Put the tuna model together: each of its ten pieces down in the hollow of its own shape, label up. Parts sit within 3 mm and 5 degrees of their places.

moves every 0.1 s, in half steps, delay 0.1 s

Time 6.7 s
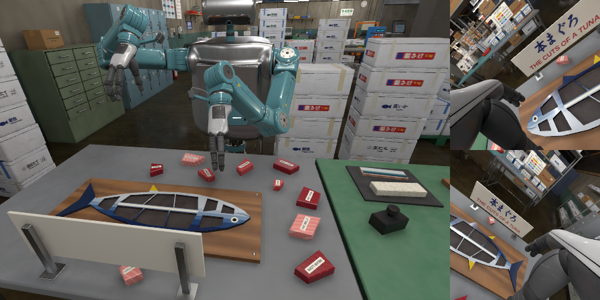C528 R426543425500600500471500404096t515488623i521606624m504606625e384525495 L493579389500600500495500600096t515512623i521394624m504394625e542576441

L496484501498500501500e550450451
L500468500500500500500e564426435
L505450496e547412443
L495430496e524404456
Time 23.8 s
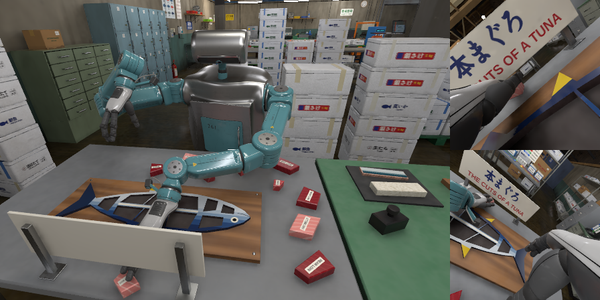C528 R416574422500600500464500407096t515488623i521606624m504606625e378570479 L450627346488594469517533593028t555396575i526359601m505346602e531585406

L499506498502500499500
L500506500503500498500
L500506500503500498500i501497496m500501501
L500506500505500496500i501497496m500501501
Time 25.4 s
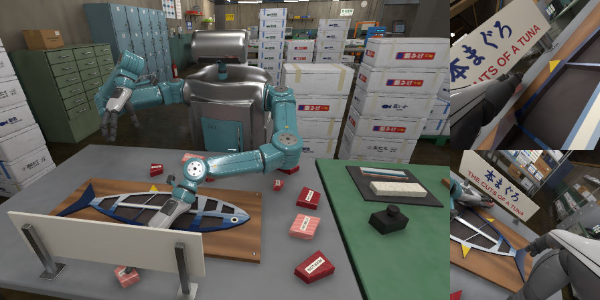C528 R416574422500600500464500407096t515488623i521606624m504606625e378570479 L456627350484596477548528583033t555396575i528353590m504345600e545583402

L526500500505536496500i499502504e544480494
L526502500503536498500i500501502m501505506e539478495
L524502499503534498500i500501501m501506506
L522504498503532498500m501506506
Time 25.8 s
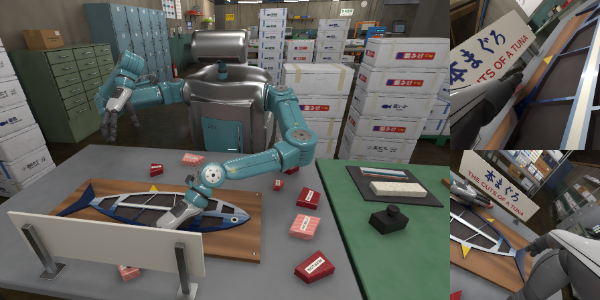C528 R416574422500600500464500407096t515488623i521606624m504606625e378570480 L461627350480596482568526568031t555396575i527356596m504345600e555580401

L519504495503528498500
L518504494502526499500m501505506
L515504496502524499500m502506507
L512504496502520499500
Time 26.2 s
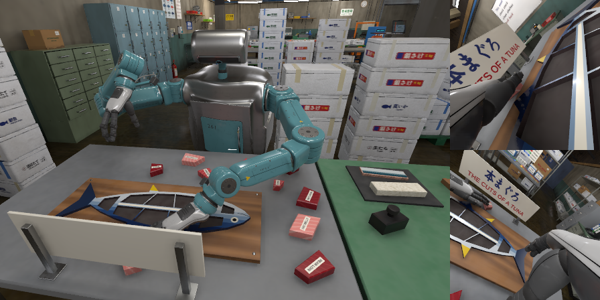C528 R416574422500600500464500407096t515488623i521606624m504606625e378570480 L465627349477596487581527553030t555396575i527357597m504346601e559578401

L508506497503516498500
L506506498503512498500
L504506502502508496500
L501506502502504496500
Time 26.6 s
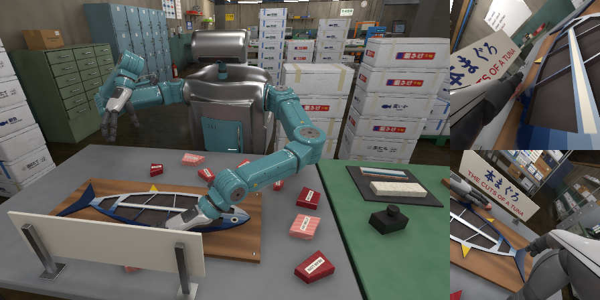C528 R416574422500600500464500407096t515488623i521606624m504606625e378570480 L467626348475596489586527544029t555396575i527357597m505347602e560578401

Lm501504505
hold
hold
L499506506506500498500m501505505
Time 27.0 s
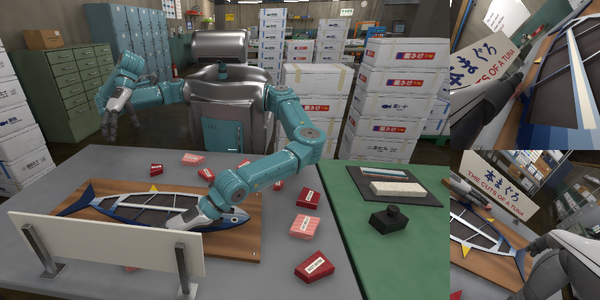C528 R416574422500600500464500407096t515488623i521606624m504606625e378570480 L467626349475596489586527543029t555396575i527357597m505347602e560579401

L500508510510500500500m501506506
L500508513510502500500
L500506513510504500500m501504504
L497506512509506498500
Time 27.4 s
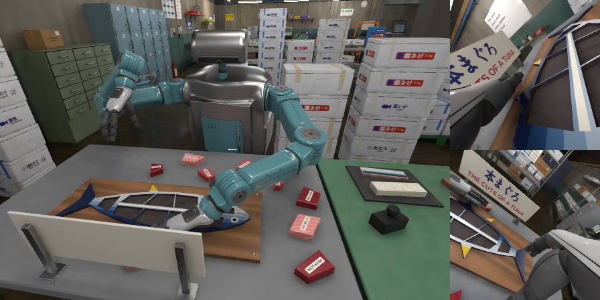C528 R416574422500600500464500407096t515488623i521606624m504606625e378570480 L467626350473596494586527544029t555396575i527357597m504347602e561579401

L493508508505506496500m501504504
L489506506502506496500
L487506503502506496500
L484506502502506496500m503505505
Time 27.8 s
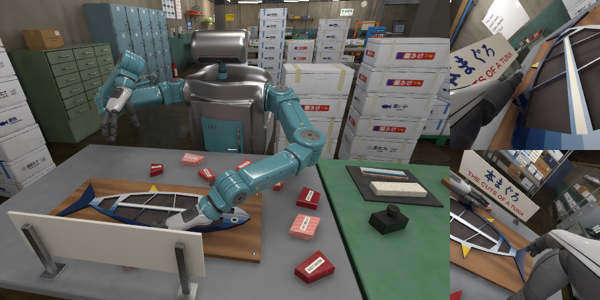C528 R416574422500600500464500407096t515488623i521606624m504606625e378570479 L465626351472596496587527542030t555396575i527357597m503346601e560580401

L482508503502506496500
L484508505502506496500m503505505
L485506507502508496500m503505506
L486506508m504506506
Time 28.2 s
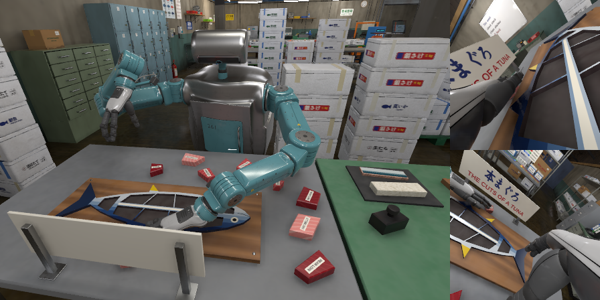C528 R416574422500600500464500407096t515488623i521606624m504606625e378570480 L462626351472596497588527539029t555396575i527357597m503347601e557581401

L485506509502506496500
L488508507m504505505
L491508507
Lm503504505
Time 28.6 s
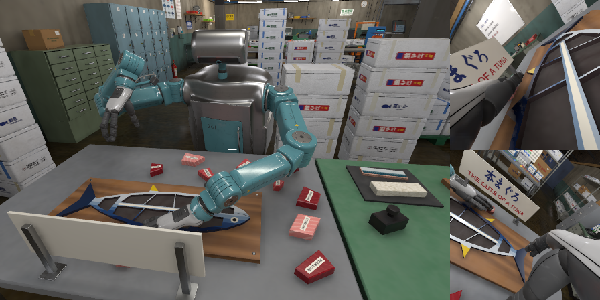C528 R416574422500600500464500407096t515488623i521606624m504606625e378569480 L460626352472596498589527536029t555396575i527357597m505347602e554581401

hold
Lm502506507
Lm502506506
L498506504
L498502504m501505506
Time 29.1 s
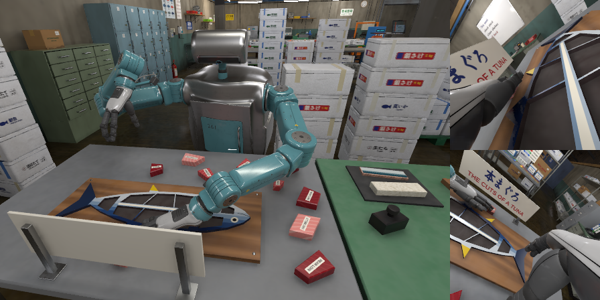C528 R416574422500600500464500407096t515488623i521606624m504606625e378570480 L460626352472596498589527536029t555396575i527357597m505347602e554581401

L499496506
L501484507e499480496
L502470509501504494500m501504504
L503450518501504492500
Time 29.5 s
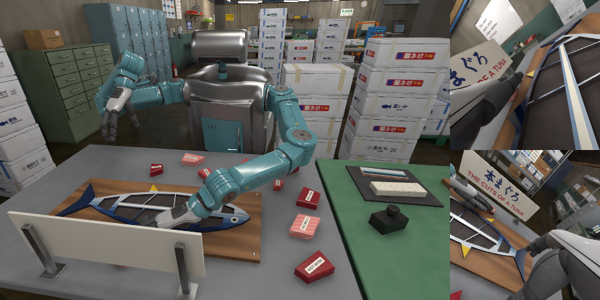C528 R416574422500600500464500407096t515488623i521606624m504606625e378569480 L460624353473596499590525536028t555396575i527357597m506350607e554580401

L508434529500504490500m499497496
L513424546499506488500m498495494
L515424559499508486500
L516436563498508484500e522442498
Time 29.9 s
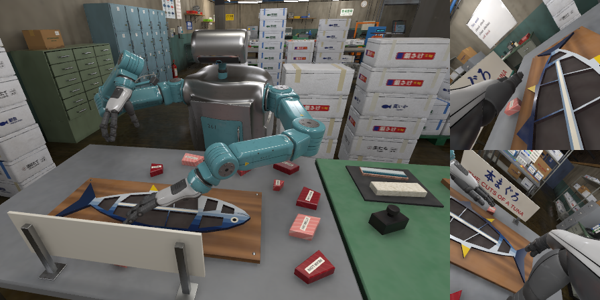C528 R416574422500600500464500407096t515488623i521606624m504606625e378569480 L462610361480598499593519532029t555396575i527357597m505348603e558571400

L514450560498506484500
L511466550500506487500
L508480537501504492500
L505492519
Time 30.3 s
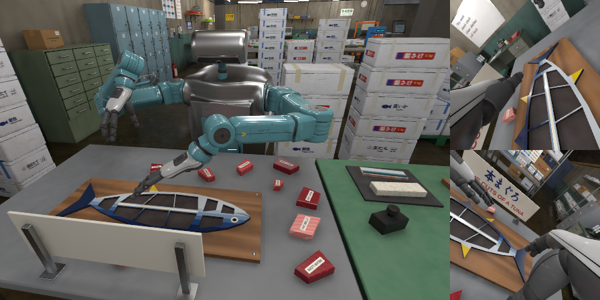C528 R416574422500600500464500407096t515488623i521606624m504606625e378570479 L465600372490600498596510527029t555396575i527357597m504347602e562561400

L502498506500502497500
hold
hold
hold
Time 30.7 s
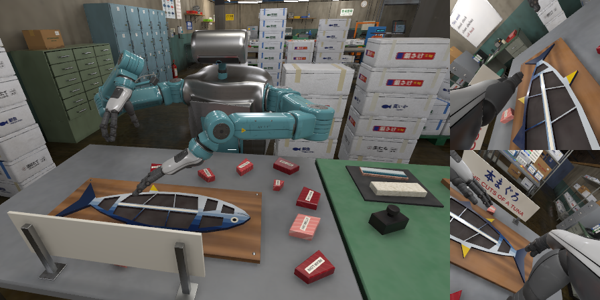C528 R416574422500600500464500407096t515488623i521606624m504606625e378570479 L466600374492600498596508527029t555396575i527357597m504347602e562560400

Lt511507504i499504506m500502503
Lt523532520i497514514m500513511
Lt515562538i495529523m500526518
Lt481586545i496530520m500535517
Lt442588531i497520512m500529512
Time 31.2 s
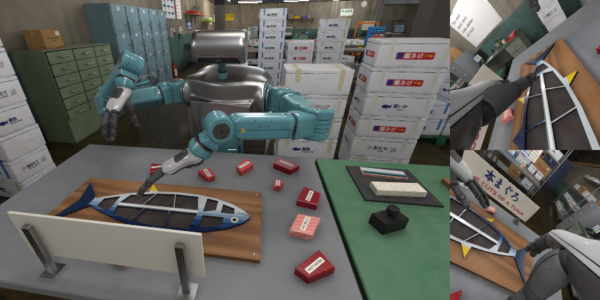C528 R416574422500600500464500407096t515488623i521606624m504606625e378570479 L466600374492600498596508526043t576423592i524370611m504360613e562560400

Li499512506m500519506
Lt470527501m500512503
Lt491512497
R500498500 L501500502t494499500i500504502m500506500
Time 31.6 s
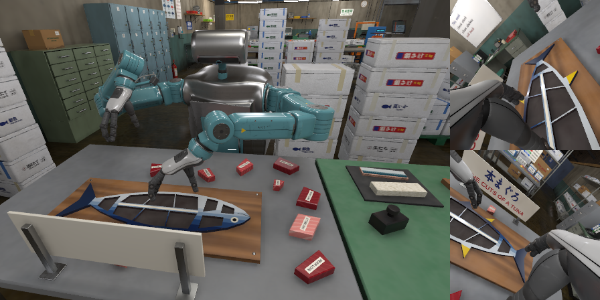C528 R416574422500600500464500407096t515488623i521606624m504606625e378570479 L466600374492600498596508526096t521507625i521392623m504390625e562560400

R500482503e500480500 L512500506500510500500t494492500i500509502m500509500
R498462507500504500500e496458505 L526500510500522500500t495486500i500511501m500512500
R490448526500514500500e488430524 L543500517502534499500t498488500i500513500m500512500
R482446549500526500500e481414547 L558502523500546497500t499490500i500511500m500512500
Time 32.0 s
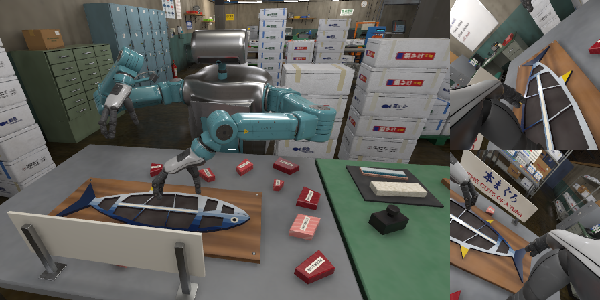C528 R416570422500600500463500407096t515488623i521606624m504606625e378565480 L468600375492600499598508519084t516501625i521402626m504401625e564561400

R475464565500534500500e477420568 L572502528500556497500t500494500i500511500m500512500
R474484571500536500500e479438574 L580502532500564497500t500494500i500505500m500505500
R476496561502532499500e485454565 L584502534500566497500i500504500m500505500
R483500546502526499500e493470546 L584502534500568497500t500497500i500501500m500501500
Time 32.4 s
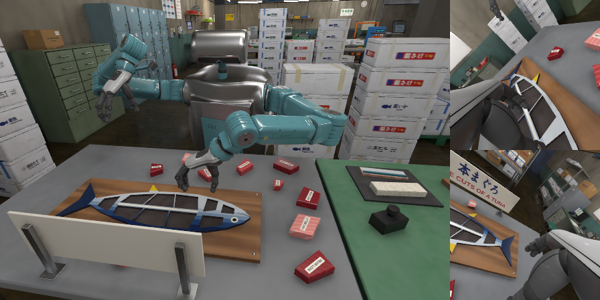C528 R411563435500600500443499418096t515488623i521606624m504606625e373550493 L483600381493600501598507481061t515491625i521415626m504415625e573565402

R491500525e498480527 L584502534500568497500t501490499i500507499m500504499
R496500508e501494507 L584502534500568497500t500499500i500501500m500501500
Re500498503 L584500534499566496500t500491500i500506500m500505500
L584502534499566496500t499504500i500498500m500500501
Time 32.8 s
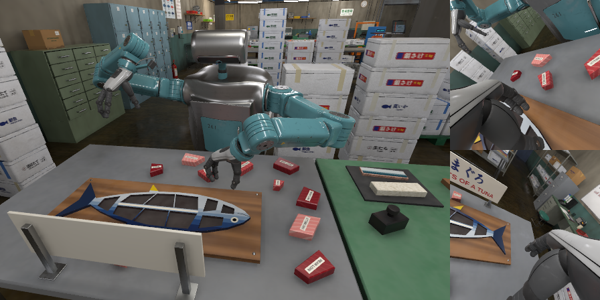C528 R409563441500600500434500425096t515488623i521606624m504606625e372545499 L500600388495600503577505437050t516484624i521420625m504418625e579567404

L585502535499568496500
L585502535500568497500t500506500i500497500m500498500
R500500500500502500500 L584502534499568498500
R500500500 L584504534498566497500e527494512
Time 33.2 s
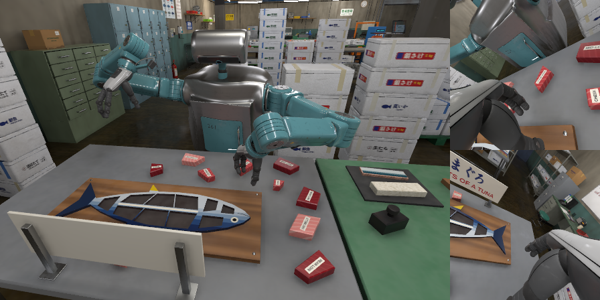C528 R409563441500600500434500425096t515488623i521606624m504606625e372545500 L518601395498600503539503408054t515487624i521418625m504418626e584568406

L581508533498564497500e531480514
L574512531498560497500e537470519
L566518527499552498500e532470518
L554524521499542498500e529476518
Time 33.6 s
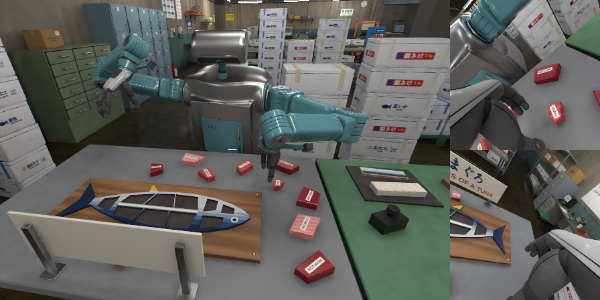C528 R409563441500600500433500425096t515488623i521606624m504606625e372545499 L535602402499600501493501400056t515488624i521418625m504417625e591565409

L537530515499528498500e520486513
L519532508499514498500e511496507
L507520502e504504502
L501508502500502500500
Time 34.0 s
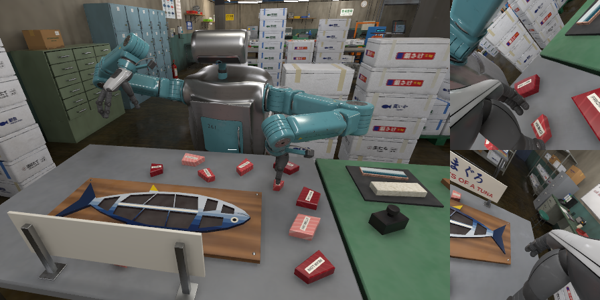C528 R409563441500600500434500425096t515488623i521606624m504606625e372545499 L543608405500600500472500404056t515488624i521418625m504417625e596561412

hold
hold
L498518501t500496500i500503500m500503500
L498536501t500494500i500505500m500505500
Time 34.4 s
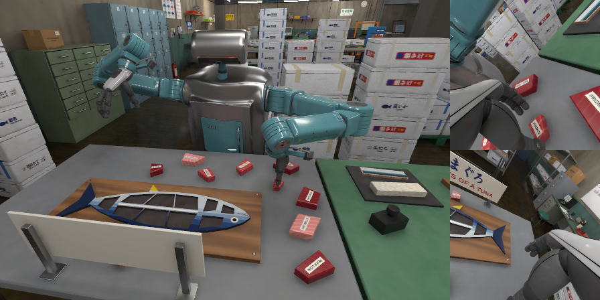C528 R409563441500600500434500425096t515488623i521606624m504606625e372545499 L544609406500600500471500404056t515488624i521418625m504417625e596562412

L498540501i500505500m500505500
L498532501t500495500i500505500m500505500
L498518501t500496500i500505500m500505500
L500506500t500496500i500505500m500505500
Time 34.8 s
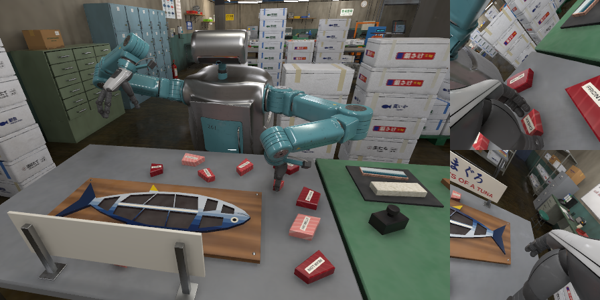C528 R409563441500600500434500425096t515488623i521606624m504606625e372545499 L543616406500600500471500404045t515483624i521423625m504423625e596565412

Lt500496500i500505500m500505500
Lt500496500i500505500m500505500
Lt500496500i500505500m500505500
Lt500496500i500505500m500505500
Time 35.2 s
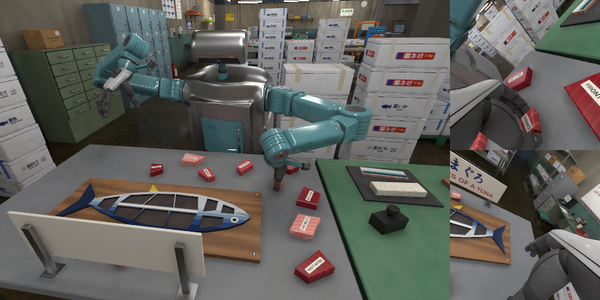C528 R409563441500600500434500425096t515488623i521606624m504606625e372545499 L543617406500600500471500404034t515478625i521429625m504429625e596565412

Lt500498500i500501500m500501500
Lt500494499i500503499m500501499
Lt500489497i500505498m500502498
Lt501488497
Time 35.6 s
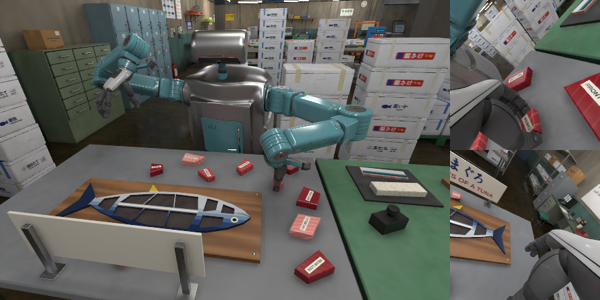C528 R409563441500600500434500425096t515488623i521606624m504606625e372545499 L543617406500600500471500404032t515478625i521431625m504431625e596565412

L500496500t501490498i500506499m500504499
L500482500t501492499
L499462498500498500500t500494499i499505499m500503499
L488442491500486500500t500494499i499504499m500503499
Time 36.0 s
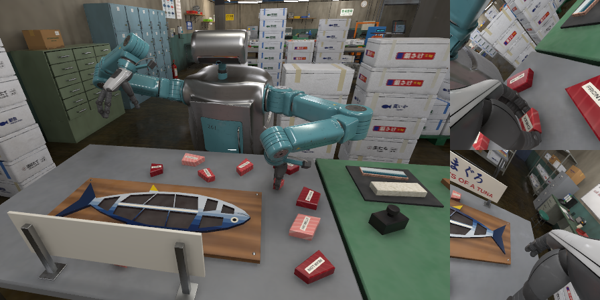C528 R409563441500600500434500425096t515488623i521606624m504606625e372545499 L543615406500600500471500404031t515477624i522431625m504431625e596565412

L477434483500472500500t500494499e488470494
L460446471500456500500t500495499i500503500m500502500e480470490
L448466462500440500500
L441482457500434500500
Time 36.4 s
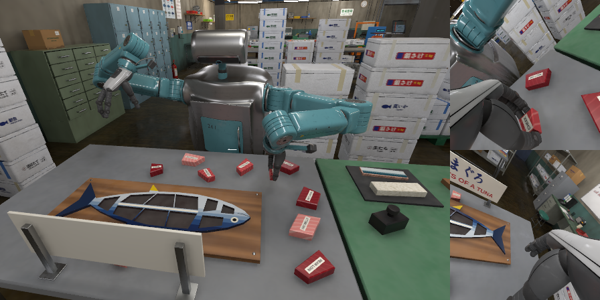C528 R409563441500600500434500425096t515488623i521606624m504606625e372545499 L537603401500600500495500400031t515477624i521431626m504431625e593560411

L441490457500432500500t500496499i500503499
L441496457500432500500
L441498457500432503500
L441500457498432501500e492494496
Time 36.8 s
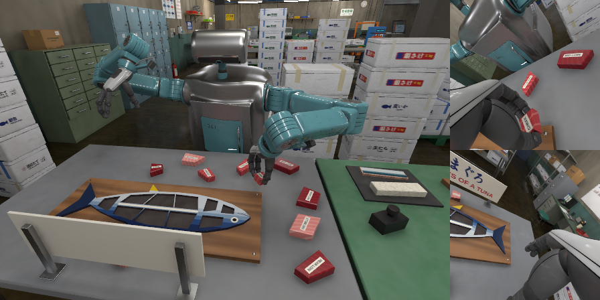C528 R409563441500600500434500425096t515488623i521606624m504606625e372545499 L524601392500600500544500410032t515478624i521431625m504431625e589559408

L443502456498432501500i500502500e492490496
L441502457498434501500
L443502458498434501500
L447504460498438501500t501496500
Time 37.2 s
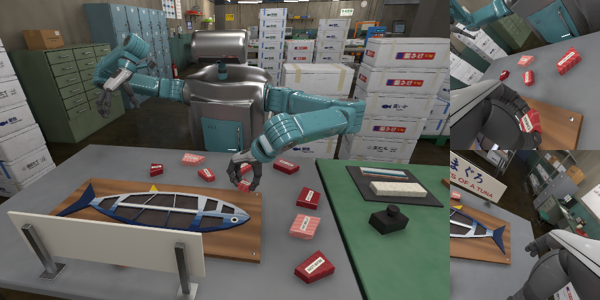C528 R409563441500600500434500425096t515488623i521606624m504606625e372545499 L512601383500600500581500441032t515478624i521431626m504431625e587558407

L453508465498446501500
L460512471498454501500e494492499
L466518476498460501500
L481528485498476501500
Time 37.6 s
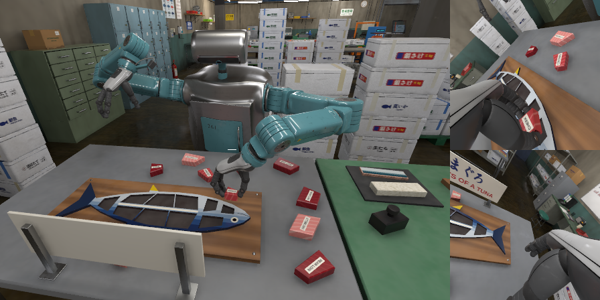C528 R409563441500600500434500425096t515488623i521606624m504606625e372545499 L502603376500600500597500476032t516478625i521431626m504431625e584557406

L492536493498490501500
L499534498
L500522500
L500512500
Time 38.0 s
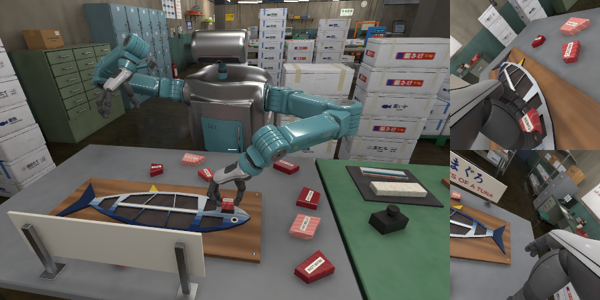C528 R409563441500600500434500425096t515488623i521606624m504606625e372545499 L500609375500600500599500483032t516478625i521431626m504431625e584559406

L500504500
hold
hold
L501502502500502500500
L501504502500504500500
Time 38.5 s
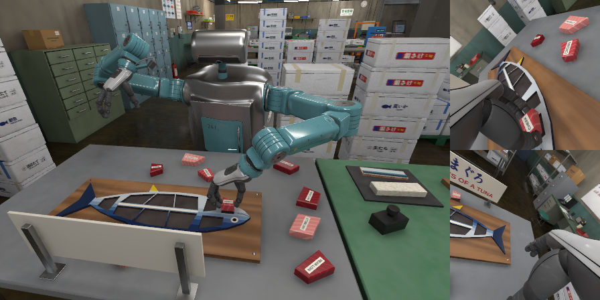C528 R409563441500600500434500425096t515488623i521606624m504606625e372545499 L500610375500600499599500483032t516478625i521431626m504431625e584560406

L500508500
L500510500
L500514500
L500516500
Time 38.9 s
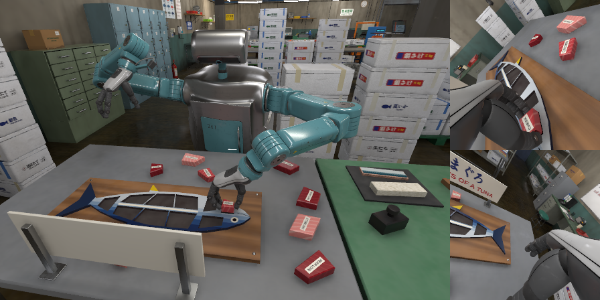C528 R409563441500600500434500425096t515488623i521606624m504606625e372545499 L501612375500600500598500481032t516478625i521431626m504431625e584560406

hold
Lt499496499
L500502500
hold
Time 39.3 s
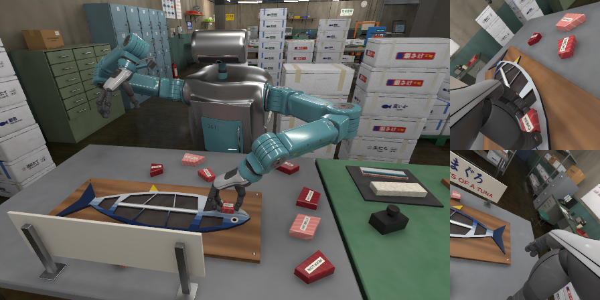C528 R409563441500600500434500425096t515488623i521606624m504606625e372545499 L501613375500600499598500481032t516478625i521431626m504431625e584561406

Lt500497500m500501500
L502502499t500499500i500501500
L502504499t500501500i500499500m500499500
Lt500502500i500498500m500499500
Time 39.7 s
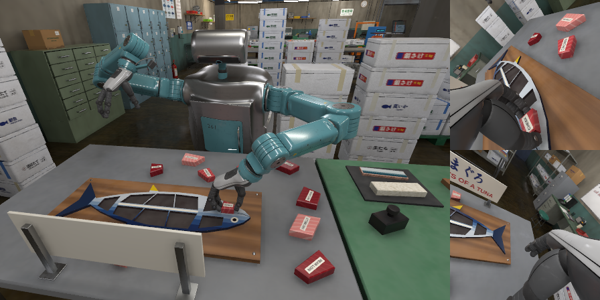C528 R409563441500600500434500425096t515488623i521606624m504606625e372545499 L501613375500600500598500481032t515478625i521431626m504431626e584561406

L504500499t500502500i500497500m500498500
L504484499t500503500i500497500m500497500
L500464503500502500500t500506500i500492500m500493500e497480500
L490446523500512500500t500510500i500489500m500489500e496472501
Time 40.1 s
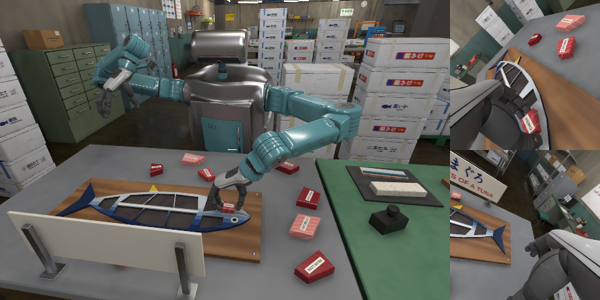C528 R409563441500600500434500425096t515488623i521606624m504606625e372545499 L501611375500600500598500481038t515480625i521428626m504428626e584561406

L480444546500526500500t500514500i500485500m500485500
L467458576500544500500t500517500i500484500m500484500
L459476597500558500500t500512500i500488500m500487500
L455490608502566499500m500493499e456494486
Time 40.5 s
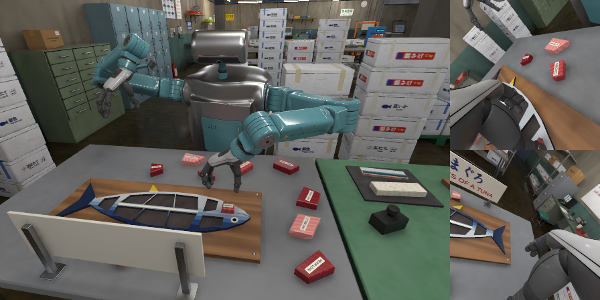C528 R409563441500600500434500425096t515488623i521606624m504606625e372545499 L496601387500600499591500459071t515497625i521410626m504410626e582556405

L454498611502566499500e441496482
L456504607502562499500e439502484
L460510599502558499500e436504486
L467520581500548500500e441508490
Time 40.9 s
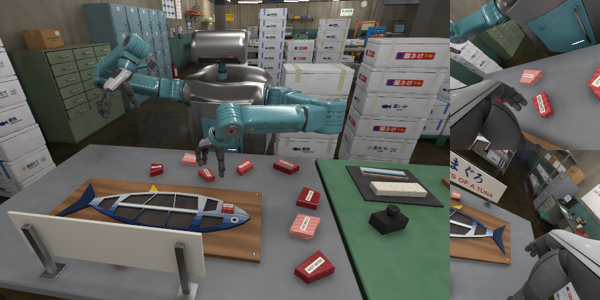C528 R409563441500600500434500425096t515488623i521606624m504606625e372545499 L487601409500600500563500422079t515501625i521406626m504406625e571556402

L473526564501538502500e451512492
L483532541501524502500
L492532522502512499500
L498520507
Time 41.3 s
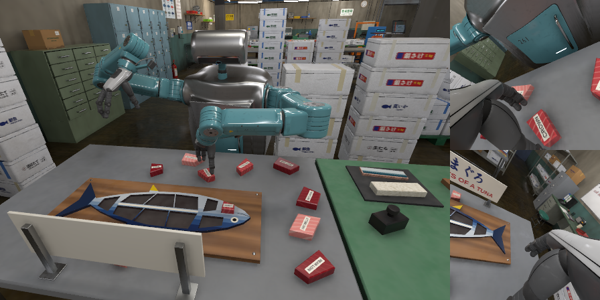C528 R409563441500600500434500425096t515488623i521606624m504606625e372545499 L482607421500600500542500409080t515501625i521406626m504406625e560558400

L498508501
hold
hold
L500518500t500498500i500501500m500503501
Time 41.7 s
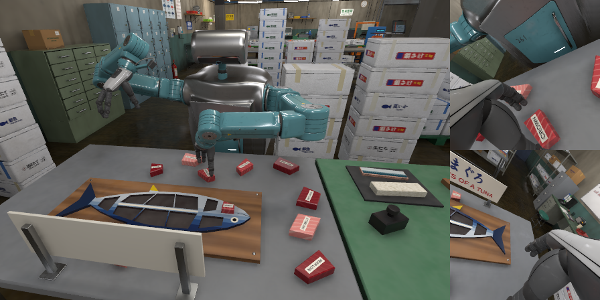C528 R409563441500600500434500425096t515488623i521606624m504606625e372545499 L482609422500600500541500409080t515501625i521406626m504406625e559560400

L500536500t500496500i500503500m500505501
L502540499m500505500
L500532500t500496500i500503500m500505500
L500518500t500496500i500503500m500505500
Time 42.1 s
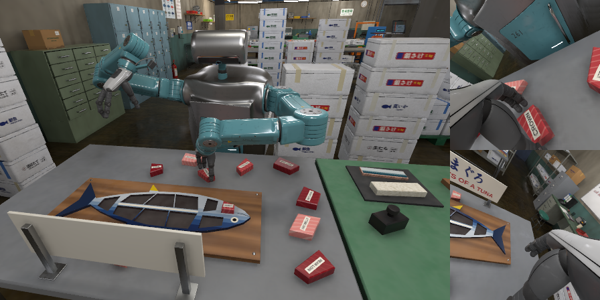C528 R409563441500600500434500425096t515488623i521606624m504606625e372545499 L482615422500600500541500409072t515497625i521409626m504411626e559563400

Lt500496500i500503500m500505500
L500502500t500496500i500503500m500505500
Lt500496500i500503500m500505500
Lt500496500i500503500m500505500
